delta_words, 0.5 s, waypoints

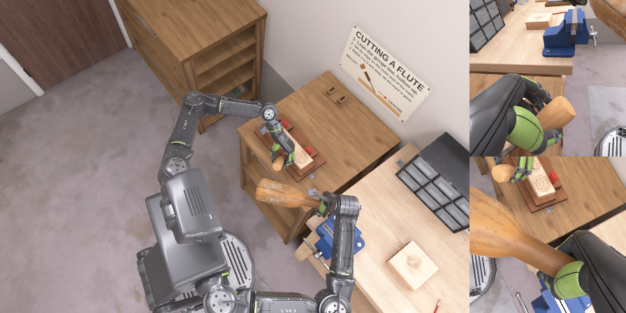R 271 1207 328, -29 91 -30, 31 39 87, 0, tips 13 47 120, 21 44 123, 4 44 122, -12 46 118, -27 47 108. L 156 1300 567, -20 87 -46, -89 4 46, 32, tips 15 -23 124, 23 -70 125, 4 -69 125, -12 -64 122, -27 -66 109. Base. Camera 2278, -2 91 42, 100 2 0

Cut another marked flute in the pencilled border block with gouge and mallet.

R right 23 down 27 away 44 tipaway 1 cw 9 tipright 4t512533479i497470478m502493495r500500500l500500500 L left 1 near 2 close 15t502463486i498523492m500510497r500504499l500500500 B500500500
